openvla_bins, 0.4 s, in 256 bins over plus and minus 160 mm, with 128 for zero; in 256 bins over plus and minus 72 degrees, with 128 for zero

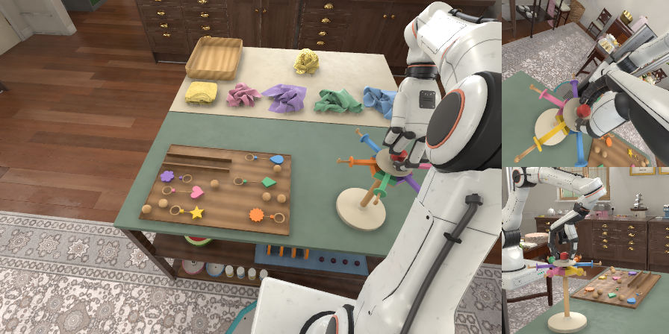R 399 -36 660, -1 60 80, -8 80 -59, 39, tips 21 36 177, 34 96 178, 9 97 178, -14 57 90, -31 56 81. Base. Camera 1588, 0 -61 -79

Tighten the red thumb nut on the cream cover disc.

127 129 128 128 76 60 73 128 128 128 128 128 128 128 128 128 128 128 131 128 128 130 128 128 128
